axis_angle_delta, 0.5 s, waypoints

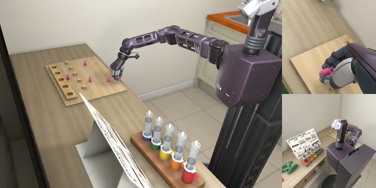R 470 -496 59, 1 0 -100, 82 57 1, 10, tips 13 26 104, 20 48 105, 6 49 105, -8 34 49, -17 33 44. Base. Camera 730 676 765, -27 -78 -56, -95 29 6

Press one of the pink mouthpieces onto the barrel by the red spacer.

position: -1.5 10.4 4.9; rotation: 0.01 0.05 1.00 4.8; gripper: 0.0; thumb: 0.1 1.4 -0.4; index: -0.1 -0.6 -0.1; middle: -0.1 -0.6 -0.3; ring: 0.0 0.1 -0.1; little: 0.0 0.1 -0.1
base: 0.0 0.0 0.0
